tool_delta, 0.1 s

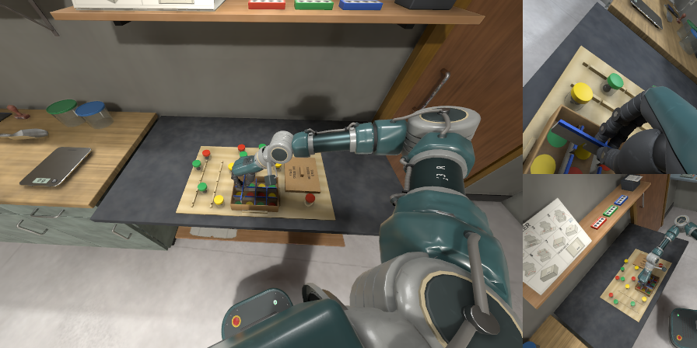R -66 523 357, -9 100 0, -99 -9 13, 0, tips 15 41 124, 24 53 125, 5 54 125, -10 42 56, -22 42 51. Base. Head -21 52. Camera 609, 0 79 61, 100 0 0

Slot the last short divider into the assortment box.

R499498509500500496500t502521491i497488494m500490495r500500500l501499500 B500500500
